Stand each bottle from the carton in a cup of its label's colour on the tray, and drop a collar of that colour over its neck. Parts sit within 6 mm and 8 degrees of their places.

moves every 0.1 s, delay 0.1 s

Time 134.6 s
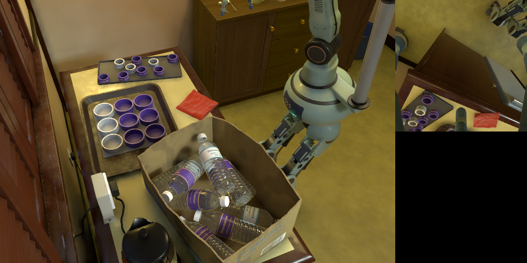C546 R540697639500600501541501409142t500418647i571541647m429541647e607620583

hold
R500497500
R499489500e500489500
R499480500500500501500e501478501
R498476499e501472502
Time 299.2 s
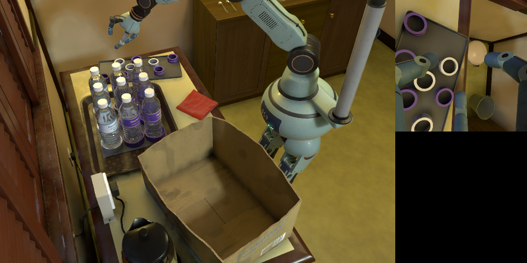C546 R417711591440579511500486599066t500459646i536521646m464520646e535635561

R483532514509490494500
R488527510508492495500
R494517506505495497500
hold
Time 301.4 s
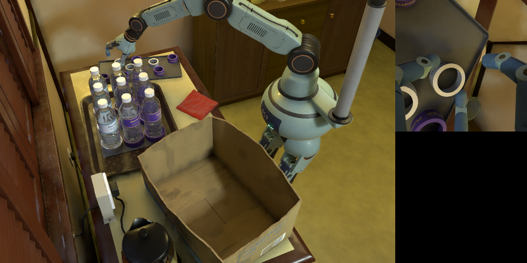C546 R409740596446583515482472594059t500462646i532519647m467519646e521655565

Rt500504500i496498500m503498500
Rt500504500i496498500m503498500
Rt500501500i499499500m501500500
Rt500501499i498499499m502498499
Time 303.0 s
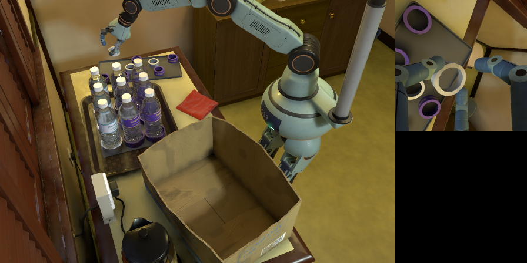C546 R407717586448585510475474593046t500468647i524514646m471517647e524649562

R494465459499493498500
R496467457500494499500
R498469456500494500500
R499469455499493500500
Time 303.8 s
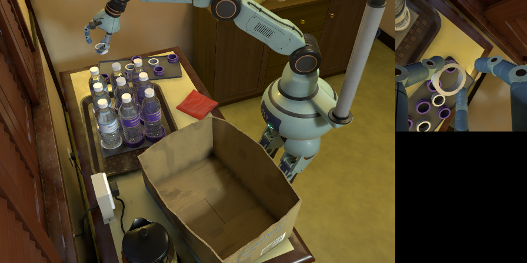C546 R406690550448586500458475587046t500468647i524514646m472517647e525645547

R508476452499492502500m501496499
R510479451499492502500
R510484451500492502500
R511491449500491502500
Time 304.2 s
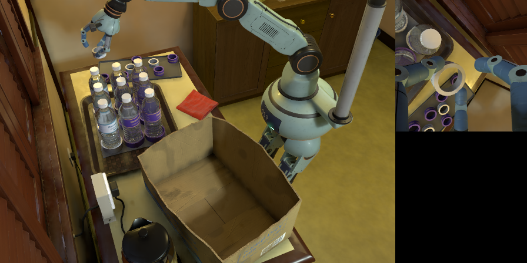C546 R410679526446584493447473581046t500468647i524514646m471516646e529640540

R511498450500491501500
R510506454500492501500
R508511462500493501500
R504508479
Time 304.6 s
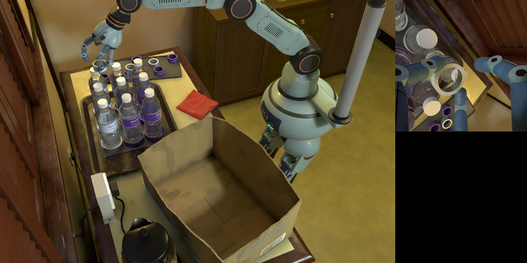C546 R414679505446583486438472574046t500468647i524514646m471516646e533636532

R501504493
hold
R500500501
R500500499
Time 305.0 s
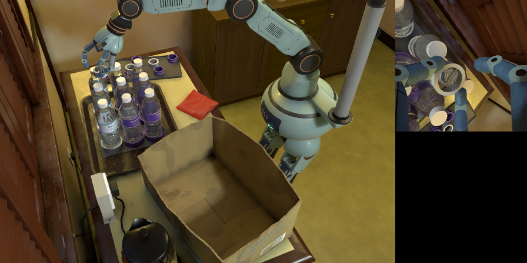C546 R415680502446583485437472572046t500468647i524514646m471516646e534636530

R497503490
R494507480m503498499
R494513479
R495517484
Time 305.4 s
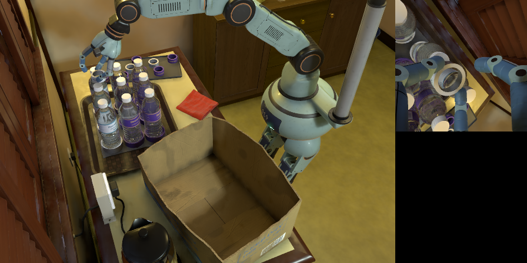C546 R414683496446583485437472572046t500468647i524514646m471516646e532639528

R498520491
R500522497
R500519500
R499516501
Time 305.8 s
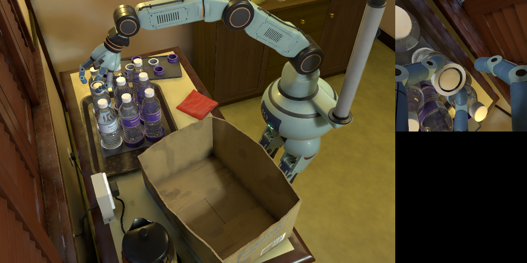C546 R413691492446583485437472572046t500468647i524514646m471517646e531641526

R499509500
R500503500
hold
hold
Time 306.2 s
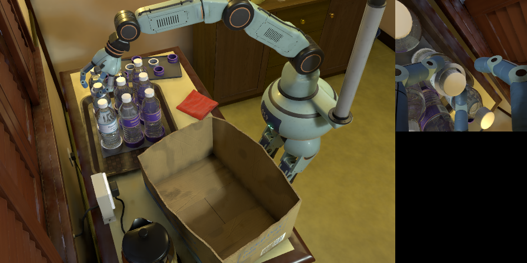C546 R413695492446583485437472572046t500468647i524514646m471517646e531641526

Rt500501500m501498500
Rm500499500
Rt500499500i501501500m499501500
Rt500497500i503502500m497502500
Rt500495500i505503500m496503500
Rt500491500i510506501m492504500
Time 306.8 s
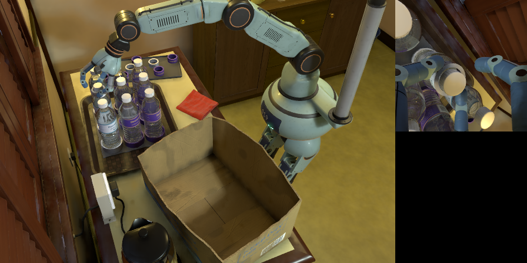C546 R413695493446583485437472572049t500466647i525515646m470518646e531641526

Rt500493500m495502500
Rt500496500i507504501m497501500
hold
hold
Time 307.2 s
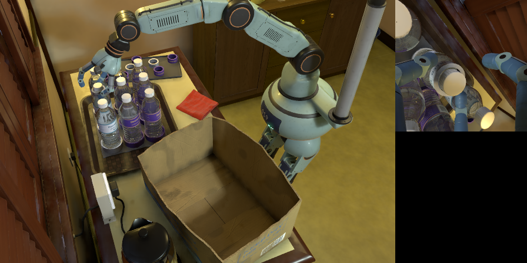C546 R413695493446583485437472572065t500458647i534520647m464521646e531641526

hold
hold
R505484503500501499500
R510469509499503498500
R509467523499504498500
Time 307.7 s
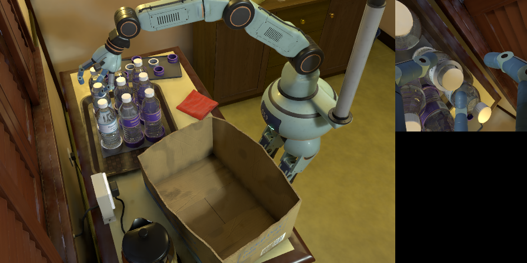C546 R414690493446583485438472573066t500458647i536521647m464521646e532640526

R505474537499505498500
R499485546500506498500
R495493551500506498500
R492501550500506498500
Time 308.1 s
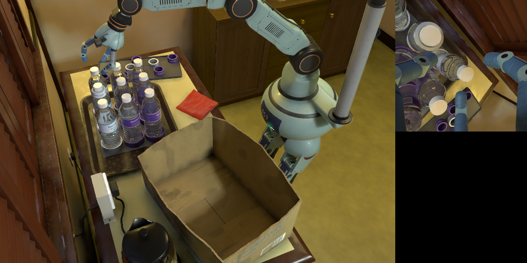C546 R416681508447584488442475578066t500458647i536521647m464521646e534636532

R490506550501506498500
R488514549501506498500
R486520545500506499500
R484526542501506500500
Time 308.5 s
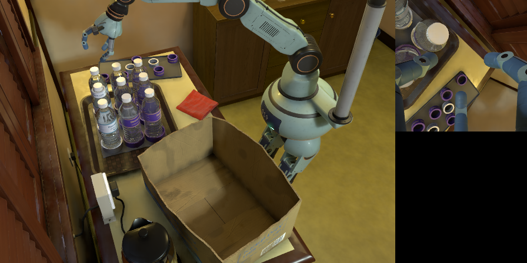C546 R411685532449586494449476583066t500458647i536521647m464521646e530639540

R484530538501506500500
R484535537501506500500
R484536534501505500500
R485537532501505500500
